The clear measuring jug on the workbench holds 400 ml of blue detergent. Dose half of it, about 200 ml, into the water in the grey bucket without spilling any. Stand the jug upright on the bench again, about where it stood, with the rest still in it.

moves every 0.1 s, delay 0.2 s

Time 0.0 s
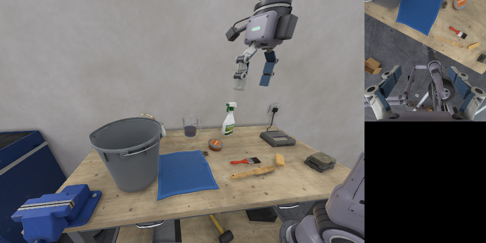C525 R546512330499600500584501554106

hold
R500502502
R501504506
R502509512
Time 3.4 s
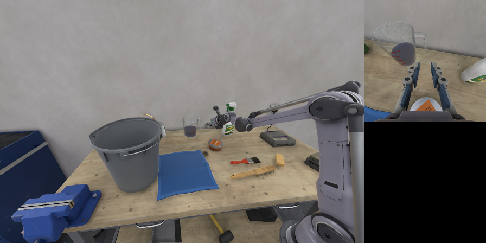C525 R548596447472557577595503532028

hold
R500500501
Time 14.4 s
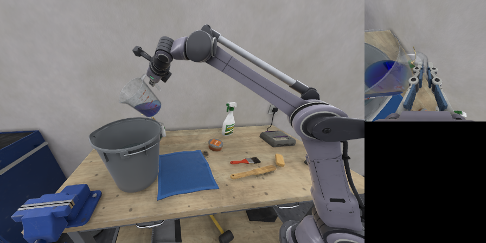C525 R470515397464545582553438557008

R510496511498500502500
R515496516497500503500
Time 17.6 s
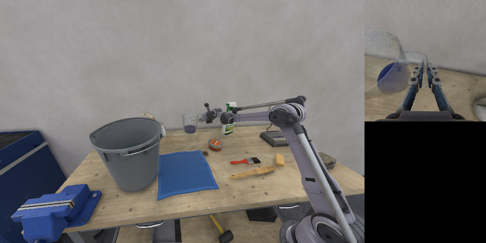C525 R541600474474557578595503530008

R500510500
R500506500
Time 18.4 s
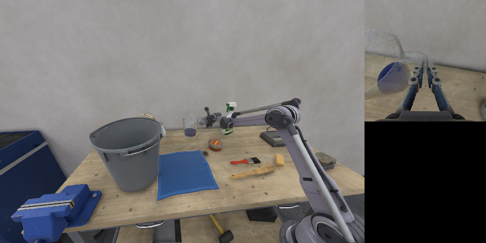C525 R541605474474558577595504530008

hold
R500500500500500500500
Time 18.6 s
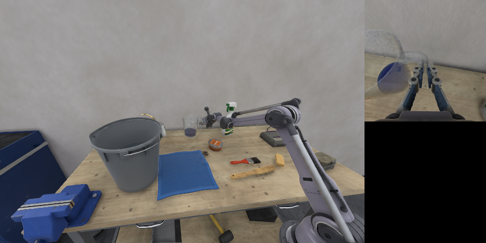C525 R541605475474557578595504530013

hold
R500500499
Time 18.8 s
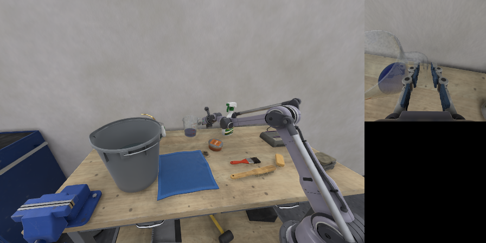C525 R542605475474557578595504529028

R501499497
R502498493
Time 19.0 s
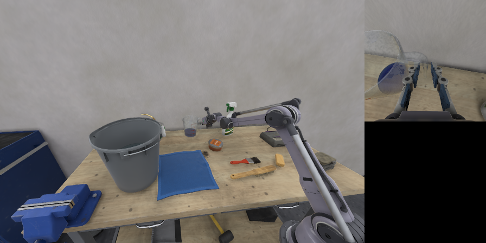C525 R540606473473557577595504530028

R504496487
R506493482
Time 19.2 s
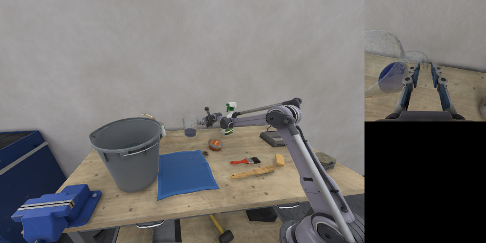C525 R540605471473557577595504530028

R508489476
R509486471
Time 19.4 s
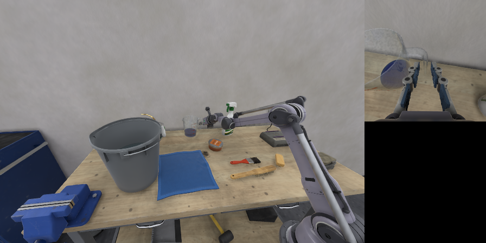C525 R543603469474557578595504530028

R510482467
R511480465
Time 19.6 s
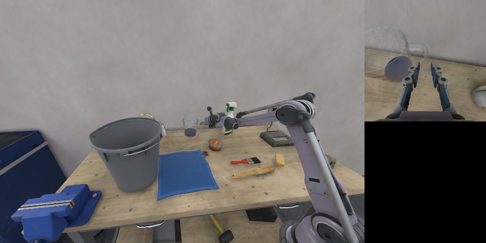C525 R544601461473557578595504530028

R510481469
R508482474500500500540
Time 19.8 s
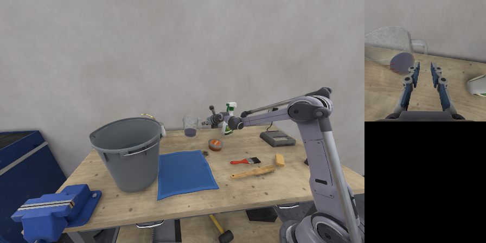C525 R546596453473557578595504530028

R507484479500500500540
R505488485500500500540
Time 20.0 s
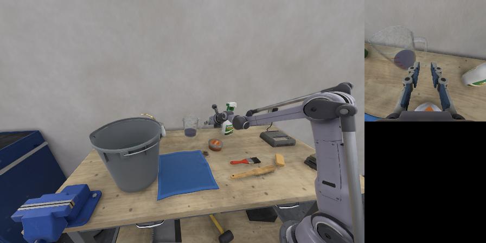C525 R549592449474557578595504530028

R503492491500500500540
R502495495500500500539
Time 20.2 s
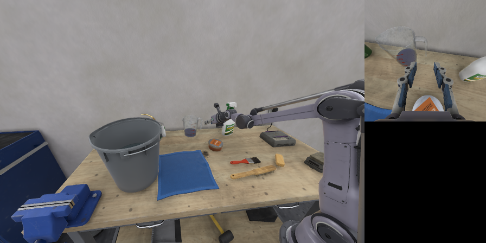C525 R551589445474557578595504530067

hold
hold
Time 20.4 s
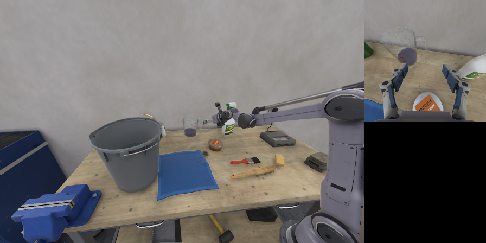C525 R551588444474557578595504530093

R500500500
hold
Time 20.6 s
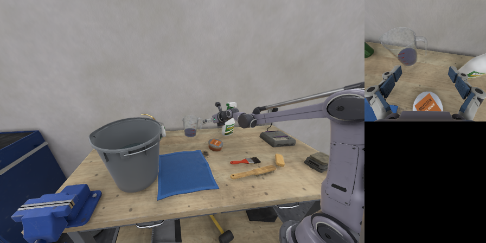C525 R550588442473557577595504530106

hold
hold
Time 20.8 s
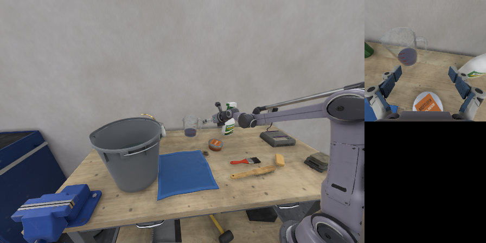C525 R551588443474557578595504530106

hold
hold
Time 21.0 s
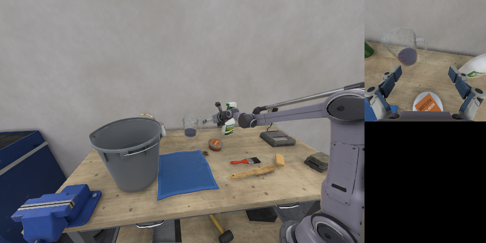C525 R550588442473557577595504530106

hold
hold
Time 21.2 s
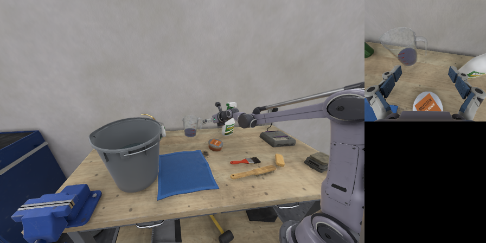C525 R550588442473557577595504530106

hold
hold
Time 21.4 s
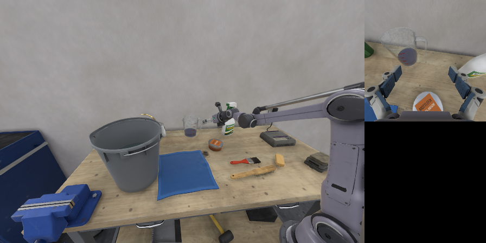C525 R550588442473557577595504530106

hold
hold
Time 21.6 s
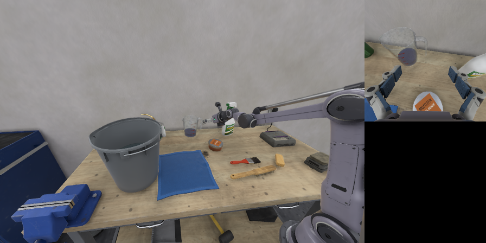C525 R550588442473557577595504530106

hold
hold
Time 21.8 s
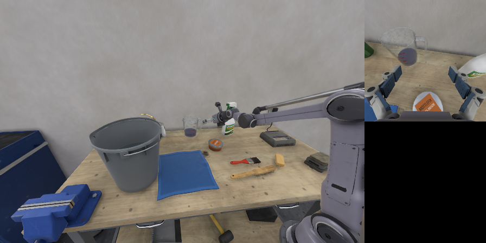C525 R550588442473557577595504530106

hold
hold
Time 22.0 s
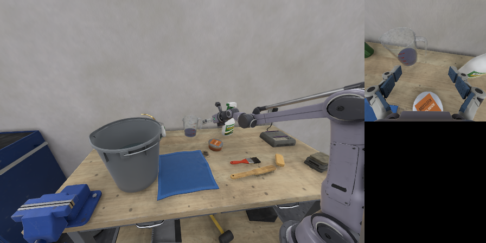C525 R550588442473557577595504530106

hold
hold
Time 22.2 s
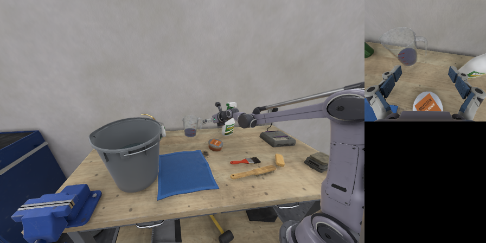C525 R550588442473557577595504530106

done
